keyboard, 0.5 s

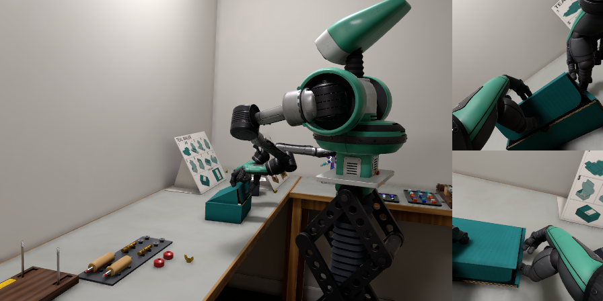R 78 409 1789, -12 90 -42, -89 10 45, 26, tips 15 26 124, 23 67 125, 6 67 125, -10 40 66, -21 40 59. L 77 375 1663, -46 88 9, 86 47 -21, 43, tips 15 -17 125, 24 -76 125, 7 -76 125, -10 -40 66, -22 -39 60. Base. Camera 1292, 1 14 99, 100 -5 0

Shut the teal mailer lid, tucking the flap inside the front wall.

R> x15 thumb 0 1 -1 L> d5 f12 w3 k1 l6 x4 thumb -1 -2 0 index 0 1 0 middle -1 1 1
